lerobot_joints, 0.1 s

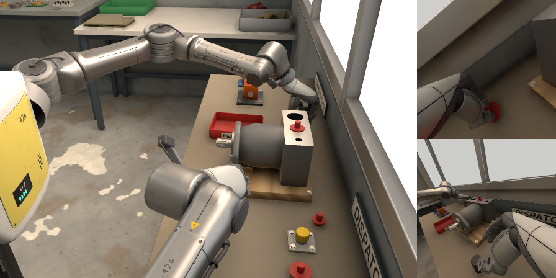R joints 58 67 -44 115 -90 47 -122, 537 -68 119, -18 68 -71, 97 26 0, 43, tips 14 21 134, 24 80 135, 6 81 135, -11 81 131. L joints 82 59 -81 77 78 -49 33, 832 318 32, 0 0 -100, -99 17 0, 3, tips 16 -37 134, 17 -64 136, 7 -47 80, -11 -43 71. Torso joints 569. Base. Camera 506 -654 595, 3 85 -53, 100 -4 -1
{"right_j1.pos": 58.2, "right_j2.pos": 66.9, "right_j3.pos": -43.8, "right_j4.pos": 114.9, "right_j5.pos": -90.4, "right_j6.pos": 46.7, "right_j7.pos": -121.7, "right_grip.pos": 42, "right_thumb_x.pos": 13.7, "right_thumb_y.pos": 21.1, "right_thumb_z.pos": 134.1, "right_index_x.pos": 24.5, "right_index_y.pos": 80.2, "right_index_z.pos": 135.2, "right_middle_x.pos": 6.4, "right_middle_y.pos": 80.5, "right_middle_z.pos": 135.2, "right_ring_x.pos": -11.2, "right_ring_y.pos": 81.2, "right_ring_z.pos": 131.4, "left_j1.pos": 82.1, "left_j2.pos": 58.6, "left_j3.pos": -81.0, "left_j4.pos": 77.1, "left_j5.pos": 77.8, "left_j6.pos": -49.3, "left_j7.pos": 33.4, "left_grip.pos": 2, "left_thumb_x.pos": 16.3, "left_thumb_y.pos": -36.7, "left_thumb_z.pos": 134.4, "left_index_x.pos": 16.9, "left_index_y.pos": -63.6, "left_index_z.pos": 135.9, "left_middle_x.pos": 6.8, "left_middle_y.pos": -47.3, "left_middle_z.pos": 79.8, "left_ring_x.pos": -10.7, "left_ring_y.pos": -43.4, "left_ring_z.pos": 71.1, "t1.pos": 568.9, "forward.pos": 0.0, "left.pos": 0.0, "turn_left.pos": 0.0}

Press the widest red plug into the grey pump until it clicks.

{"right_j1.pos": 58.2, "right_j2.pos": 66.9, "right_j3.pos": -43.8, "right_j4.pos": 114.9, "right_j5.pos": -90.4, "right_j6.pos": 46.7, "right_j7.pos": -121.7, "right_grip.pos": 42, "right_thumb_x.pos": 13.7, "right_thumb_y.pos": 20.5, "right_thumb_z.pos": 133.9, "right_index_x.pos": 24.6, "right_index_y.pos": 81.0, "right_index_z.pos": 135.2, "right_middle_x.pos": 6.5, "right_middle_y.pos": 80.4, "right_middle_z.pos": 134.9, "right_ring_x.pos": -11.3, "right_ring_y.pos": 81.0, "right_ring_z.pos": 131.4, "left_j1.pos": 82.8, "left_j2.pos": 58.9, "left_j3.pos": -80.7, "left_j4.pos": 77.4, "left_j5.pos": 78.4, "left_j6.pos": -50.2, "left_j7.pos": 33.2, "left_grip.pos": 0, "left_thumb_x.pos": 18.2, "left_thumb_y.pos": -54.7, "left_thumb_z.pos": 128.4, "left_index_x.pos": 19.9, "left_index_y.pos": -46.6, "left_index_z.pos": 128.9, "left_middle_x.pos": 6.8, "left_middle_y.pos": -47.3, "left_middle_z.pos": 75.8, "left_ring_x.pos": -10.7, "left_ring_y.pos": -43.4, "left_ring_z.pos": 68.1, "t1.pos": 568.9, "forward.pos": -0.1, "left.pos": 0.0, "turn_left.pos": 0.0}
